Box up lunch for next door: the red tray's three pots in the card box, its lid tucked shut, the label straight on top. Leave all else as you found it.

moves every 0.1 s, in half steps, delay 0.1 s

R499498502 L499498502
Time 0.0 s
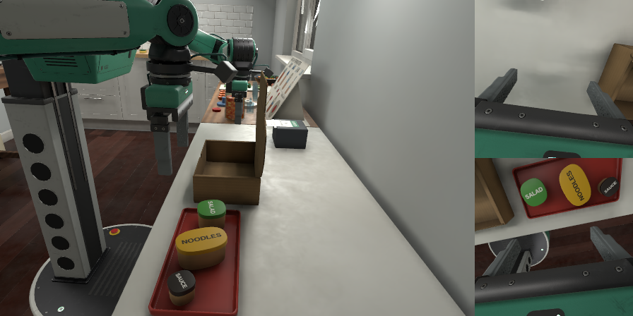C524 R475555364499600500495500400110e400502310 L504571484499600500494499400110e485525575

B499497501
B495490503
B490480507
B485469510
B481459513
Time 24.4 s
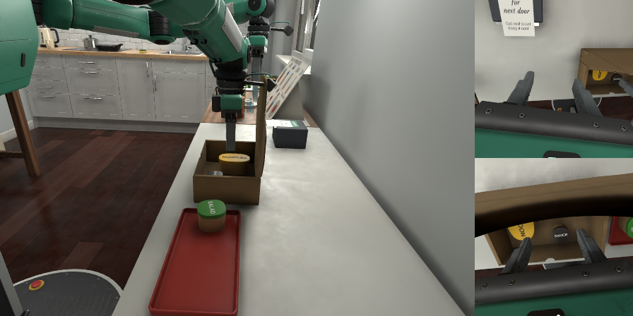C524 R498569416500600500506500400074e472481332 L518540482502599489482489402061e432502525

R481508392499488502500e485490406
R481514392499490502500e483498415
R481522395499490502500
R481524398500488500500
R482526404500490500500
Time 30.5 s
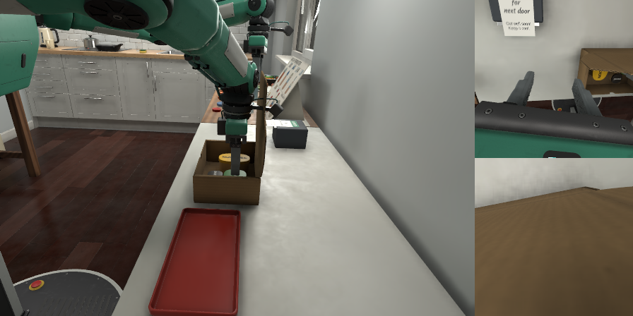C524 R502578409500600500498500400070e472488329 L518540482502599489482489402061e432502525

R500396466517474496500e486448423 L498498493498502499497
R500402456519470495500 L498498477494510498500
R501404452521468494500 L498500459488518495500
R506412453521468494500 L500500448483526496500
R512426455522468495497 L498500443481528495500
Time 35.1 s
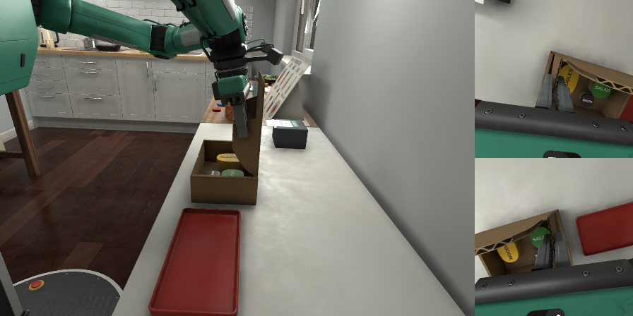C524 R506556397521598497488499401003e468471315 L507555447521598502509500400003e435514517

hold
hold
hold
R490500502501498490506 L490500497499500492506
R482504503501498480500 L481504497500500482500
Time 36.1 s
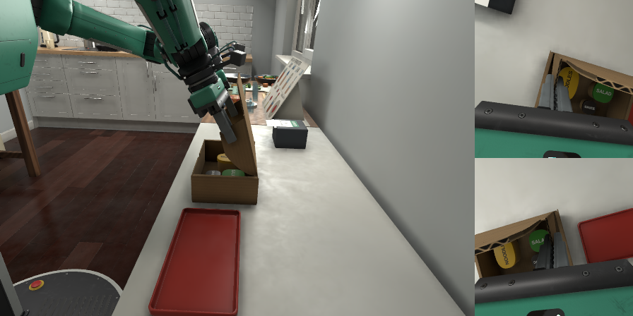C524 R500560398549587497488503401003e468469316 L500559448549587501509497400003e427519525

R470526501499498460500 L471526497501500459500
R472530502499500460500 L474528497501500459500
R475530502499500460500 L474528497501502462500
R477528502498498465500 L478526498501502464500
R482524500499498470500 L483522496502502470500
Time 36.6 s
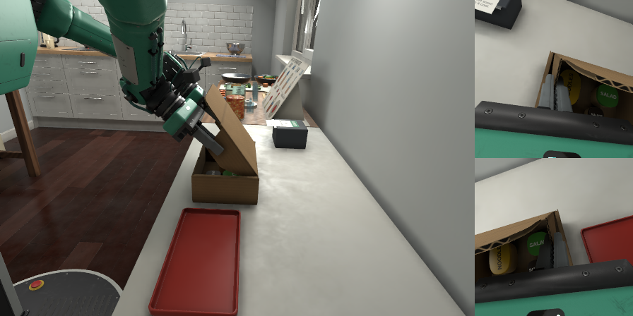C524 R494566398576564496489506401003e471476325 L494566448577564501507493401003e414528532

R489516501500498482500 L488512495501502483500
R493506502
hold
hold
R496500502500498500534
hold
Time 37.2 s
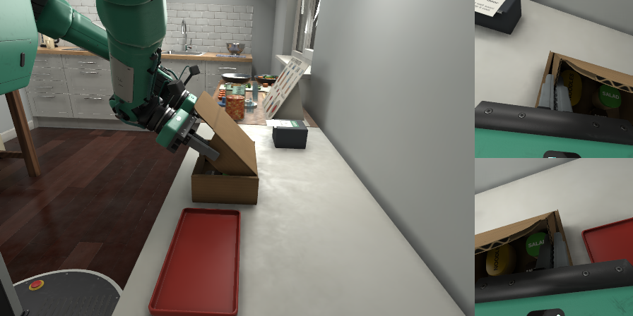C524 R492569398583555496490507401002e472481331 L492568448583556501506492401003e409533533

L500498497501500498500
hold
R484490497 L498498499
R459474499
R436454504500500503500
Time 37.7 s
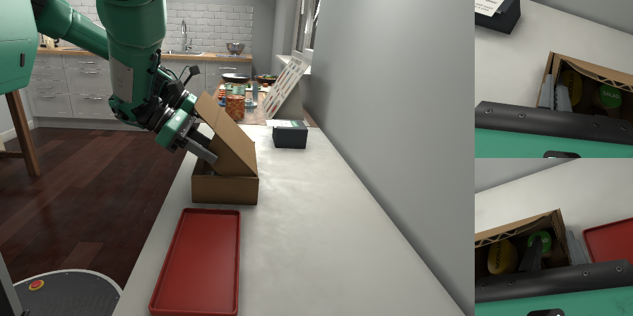C524 R492569398583555497491507401036e472481331 L492568447583556500506492400003e410533533

R429442510498498509500
R432434521496496517500
R445430532494492526500
R455430541493492533500
R465432541493492536500
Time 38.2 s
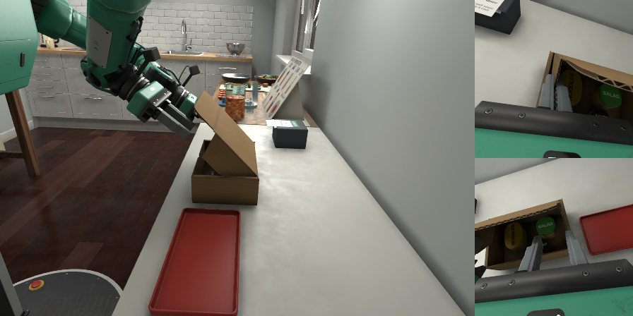C524 R475554403576565498494504400036e470472333 L492568447583556500506492400003e410533533

R482438543496494536534
R505446541499496536500
R523454541500498537500
R535456542502500538500
R539470543503500537500
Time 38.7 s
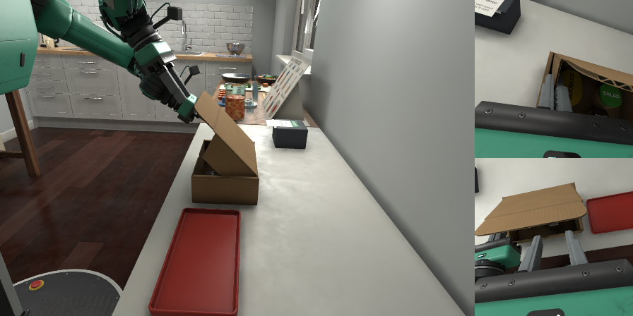C524 R473539414552586498498499400036e468463330 L492568447583556500506493400003e410533533

R546490544502500535500
R550514540500500531500
R550534534501500524500
R536536522500500516500
R516518509
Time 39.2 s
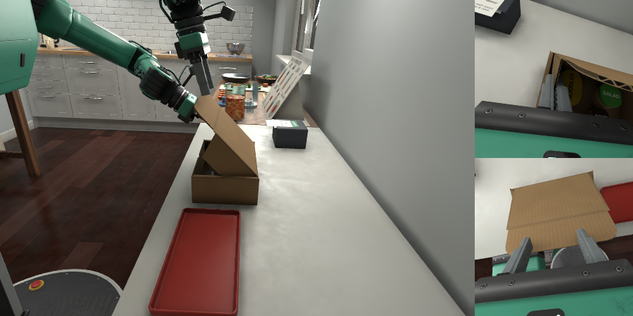C524 R486539425524597499498500400070e470469334 L492568447583556500506493400003e410533533

R503502500502500501500
hold
R497498497
hold
R497500497 L498498499500500500490
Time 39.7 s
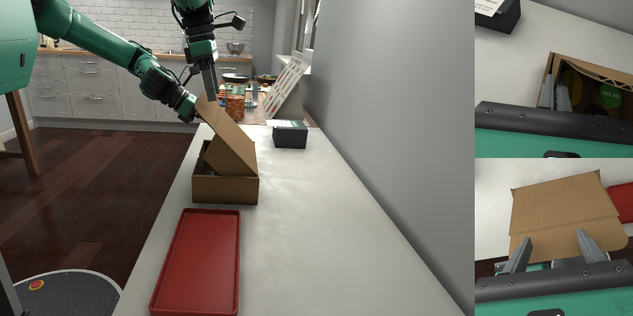C524 R488542427520598500498500400070e470472335 L492568448583556501506493400003e410533533

R494506495500498500500
R489514491
R486516491
R485514496 L498498499498498499534
hold
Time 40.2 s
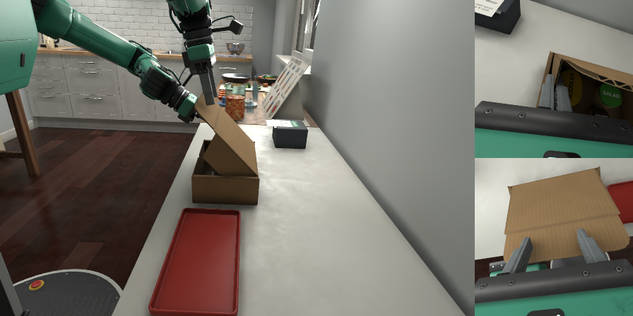C524 R486544426520598500499500400070e471473334 L492568448583556500505493400002e410533533

R494502498
hold
L493494496
L470480496e498488509
L448462500503502500500
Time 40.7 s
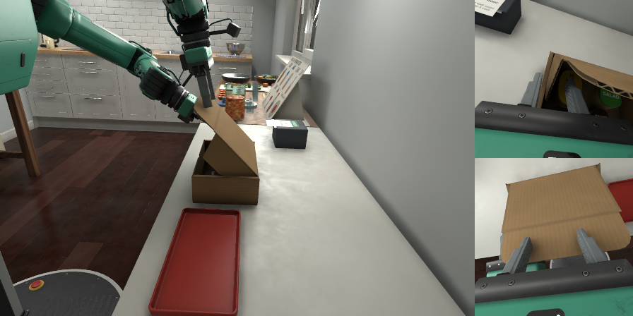C524 R485545425521598500499500400070e471473334 L492568448583556501506492401036e409533533

L441456521506506505500
R493502499 L448458543511510512500
R479520500500500506500 L471468569517514517500
R463542500501500511500 L493480583520518522500
R454560498501500514500 L515486578518520525500e466424544
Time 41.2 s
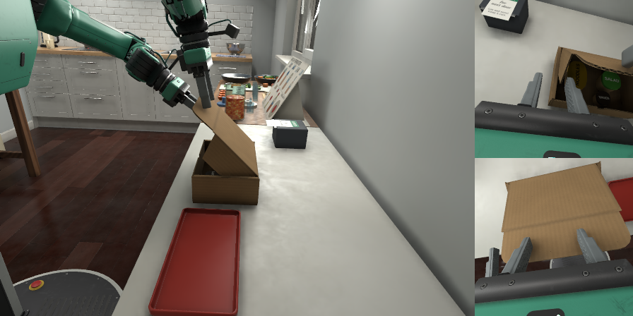C524 R484547426519598500499500400070e471474334 L480559456579561500500500400036e402523542

R453568497500500516500 L535488558514520527500
R459574497500500516500 L562492529510520529500
R466578497500500516500 L584496505504520532540
R476574498501500514500 L594498488500520534540
R481564497501500511500e499544507 L592500481499520533540
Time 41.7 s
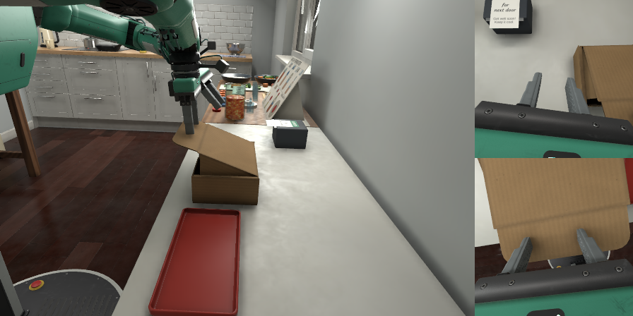C524 R473565426506600500499500400070e472486336 L493557469561579494480508402049e403509546

R490538497501500508500e499522507 L578504466499520533540
R494514498500500503500e500508500 L560508451501520533500
L538518430501520533500e590502424
L524522413501520533500
L510526401500520531500
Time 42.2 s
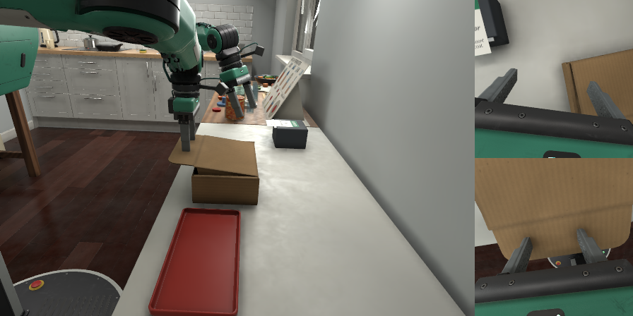C524 R471574426500600500499500400070e472492336 L511560459533593485461499408110e425507531

L501532393500520531500
L498530394500520531500
L496530392500520534500
L498528399500518531500e557510386
L498524412499516526500e546506395
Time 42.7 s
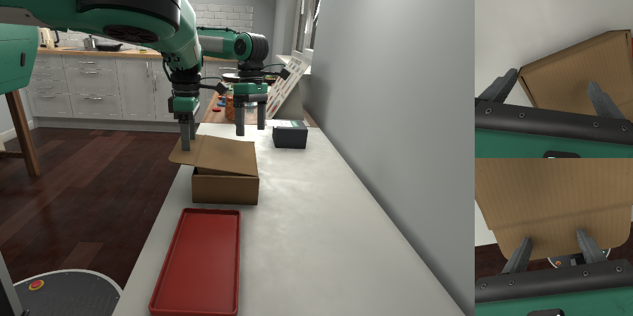C524 R471574426500600500499500400070e472492337 L513567432501598482447486416110e443510506

L497512448501510514500
hold
hold
hold
hold
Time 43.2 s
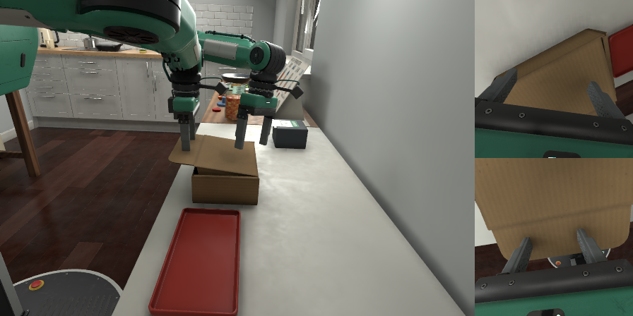C524 R471574426500600500499500400071e472492336 L512571420488598483443479421110e449511492

hold
L497518500
R496500499 L496538499500498500500
R490508499 L493544499
R482516500 L493536499
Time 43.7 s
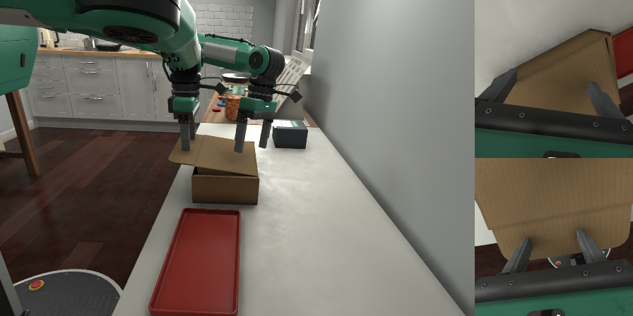C524 R471574426500600500499500400070e472492336 L512575420488598483443479420110e449513492

R476522498 L490524499
R476522498500498500500 L490516499
R480526499 L493506499
R487528500
R490530499
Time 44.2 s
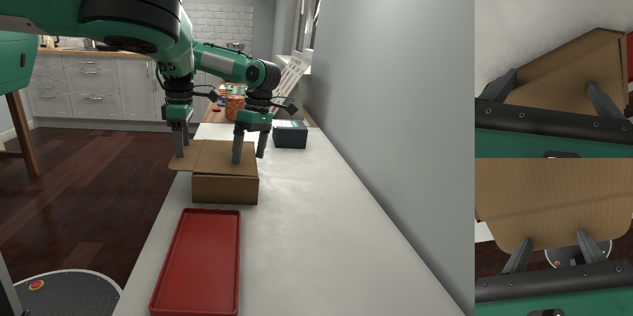C524 R466579426500600500500500400070e472495337 L511581420488598483444479420110e448516492

R491532498
R490536499
R490540499
R491538498
R494536498 L500498500499500502500
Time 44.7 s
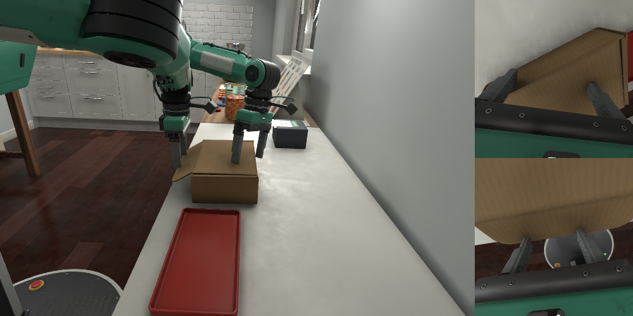C524 R464586426501600500500500400070e471499339 L511581420488598483444479420110e448516492

R497524497 L499494502492500506500
R500510497 L500490503484500510500
R506488500 L500486503477500515500
R508468499 L499484504473500519500
R514458499 L497482503471500522500
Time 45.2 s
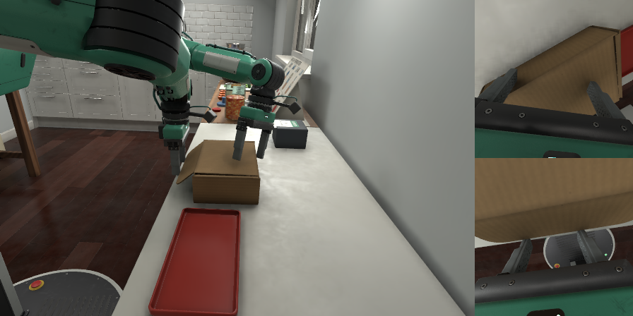C524 R464591426499600500500500400071e471502339 L511580421481594473445467423110e447518492

R523458498 L497482503471498522500
R530460499501502493500 L497484503473498519500
R535464498502502488500 L496488502479500516500
R540470499500502484500 L494490500488500511500
R544476498500502482500
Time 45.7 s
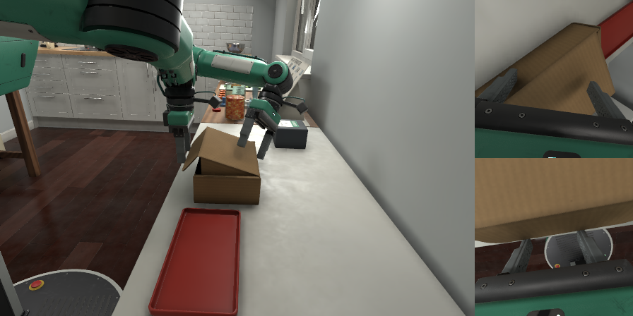C524 R469581426503600500500500400070e472496338 L513576422467581452452441434110e447522490

R545484499500500482500
R544492498500500484500 L494498498
R530496499501502490500 L494502495509498495500
L492506494517500489500
R503498500 L491510492525500482500e504482508
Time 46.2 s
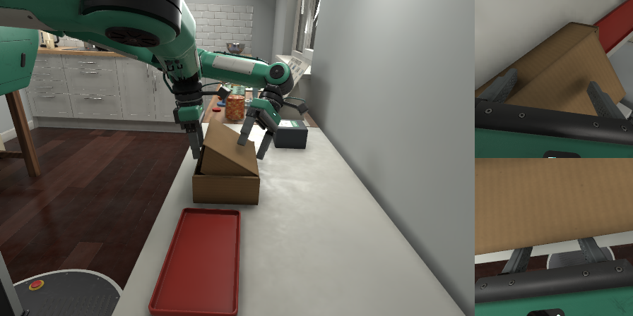C524 R478579426514599500500500400071e472493338 L512576422466580451454440435110e447522490

R500500497500500497500 L491512492530500480500
R500500497501500496500 L492512494528498482500
R500500500501500496500 L492518494526498485500
R501498498 L494514495516500490500
hold
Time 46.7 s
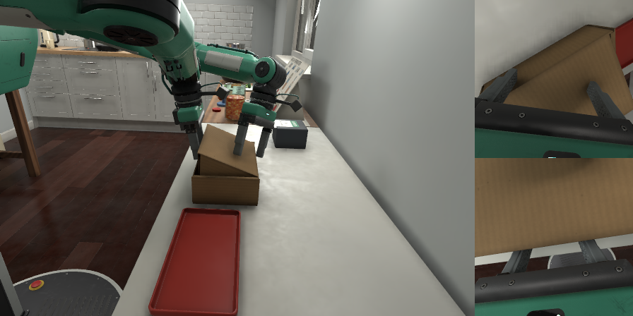C524 R478579426517599500500500400070e472493338 L511579421481594471446465423110e447518493

hold
hold
R478484498500500500500
R457466498500500503500 L497504497503500500500
R449444499499500510500 L497506495508500496500
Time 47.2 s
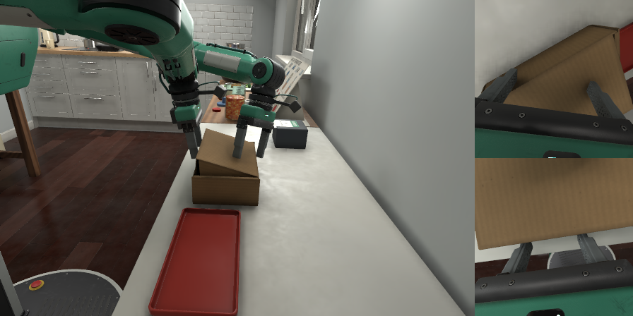C524 R475578426516599500500500400070e472492338 L511579421482595473445468423110e447517493

R453436500498500514500 L498508493512498492500
R471456497499500510500 L496510492515498489500
R488482498 L498512493519500487500
L498512493517500489500
R498498499 L498508493515500489500
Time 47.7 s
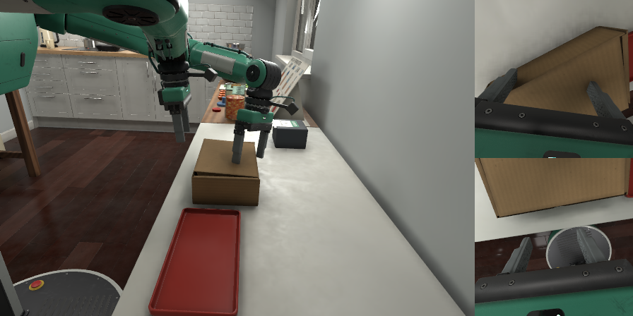C524 R468568426509600500500500400070e472487337 L511581420489598484443481420110e448516491

hold
L497504497505500497500
L497506497
hold
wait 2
L503470497496498505500
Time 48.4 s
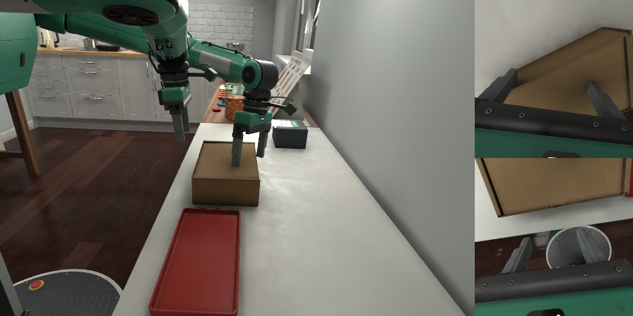C524 R468568426509600500500500400070e472487337 L511581420492599488443486419110e449515491

L508438499491500505500e507474501
L511428517495506496500
L508448538504510483500
L506470555512512473500
L507484563516514469500
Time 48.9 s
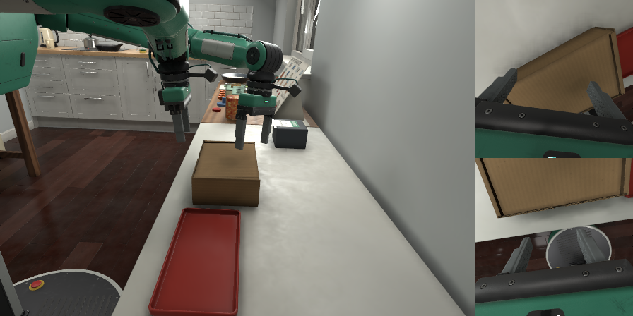C524 R468568425509600500500500400070e472487337 L513570423494599486439485422110e448510495

L506492568517516467500
L507494569517516467460
L506498570518516466460e471484556
L506500570518516466460
L504502566518516466460
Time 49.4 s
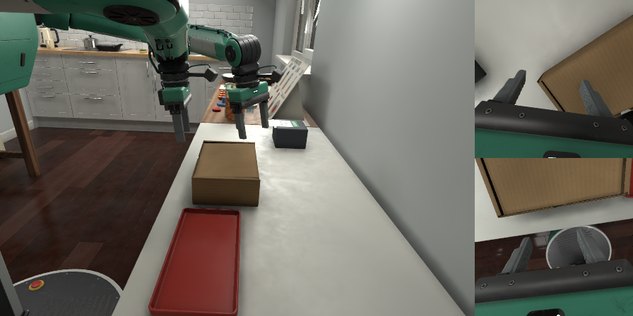C524 R468568426509600500500500400070e472487337 L516568441523597499430516431074e442505511

R501498498500502500460 L506504558517516467466
R515496497502516501500 L506506552517516467500
R531494494502530504500 L506508552518516466500
R540492492502538504500 L505508556518514466500
R542492494502538501500 L506508558518514466500
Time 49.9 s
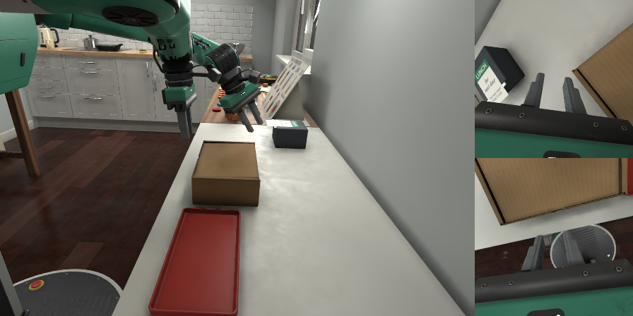C524 R471567425508600500489500401030e472488336 L518570457552585508430547446030e432505524

R542492494502538501500 L506510558517516467500e462510536
R543492492503540503500 L504512558518516466500e460512535
R543492492503540503500 L504508558518516466500
R542492491503540503500 L504510558518514466500
R540492492502540501500 L504508558518516466500
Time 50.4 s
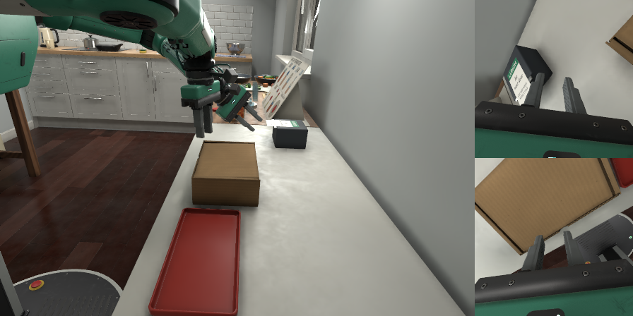C524 R483566424505600499455501411030e472488334 L520573472576564511443574465030e421508534

R543492492502540501500 L503508555518516466500
R542492494503540503500 L502508554518516466500
R543490492503540503500e500498506 L502508554518516466500e475520511
R543490492502540501500 L501508555518516466500e459532515
R542490494502538501500 L502504554518516466500e456542512
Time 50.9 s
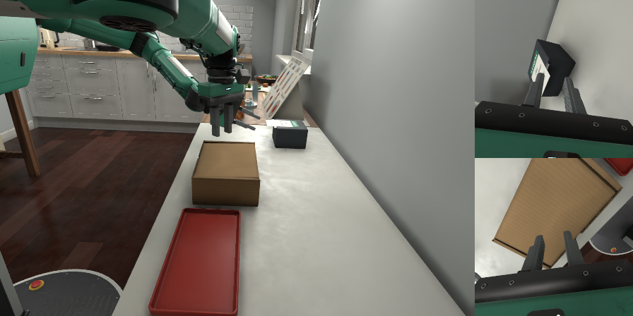C524 R494564422502600499426501433030e472489334 L521576487593537507465592484030e409515541

R541492495503538503500 L498508556517514467500e460542508
R536492494503534503500 L498504546516514469500
R524494494502522501500 L497504526511510481500
hold
L498494499
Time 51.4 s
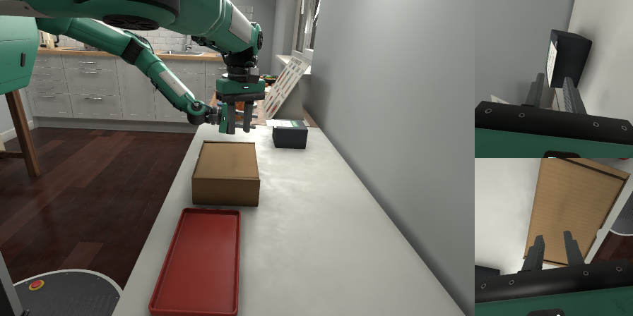C524 R504562422499600500409500458030e472489335 L521579500599511499489599500030e400523544

hold
hold
hold
L521500497
L541502498
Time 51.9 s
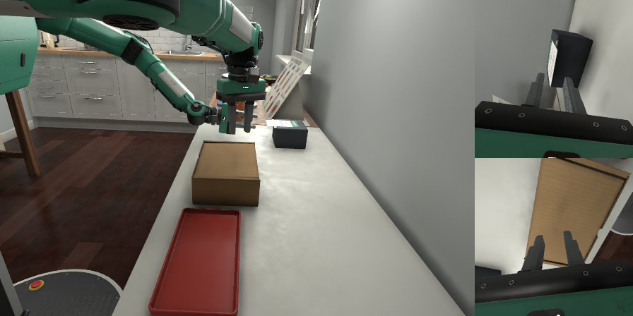C524 R504562422500600500409500458030e472489336 L522579500599511498489599500030e400523544

L549502497
L543500499500500500470
L527498499
hold
hold
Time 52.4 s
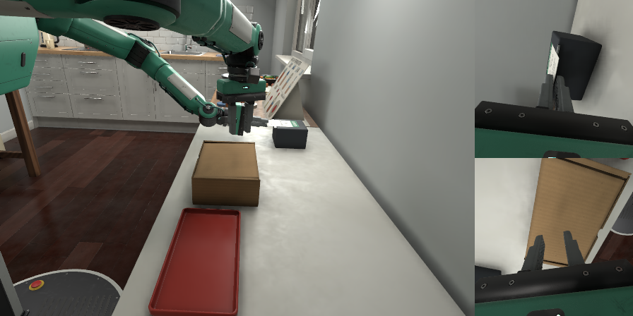C524 R504563421500600500409500458030e472489336 L532579500599511498489599500001e406525539

L498502499
hold
hold
hold
hold
L482490500
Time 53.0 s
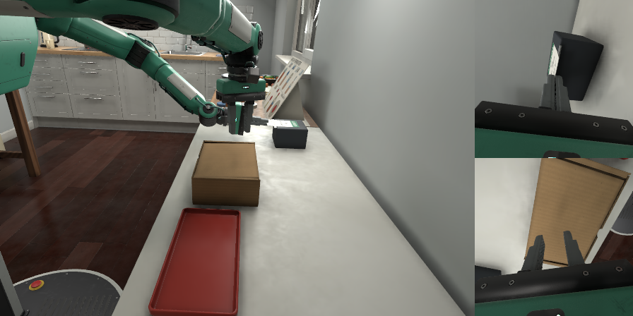C524 R504562421500600500409500458030e472489336 L532579500599510498490599500000e406525539

L464474499e483478520
L454448495e476464529
L460426485e477462528
L462436455e490474515
L458456423e504490501
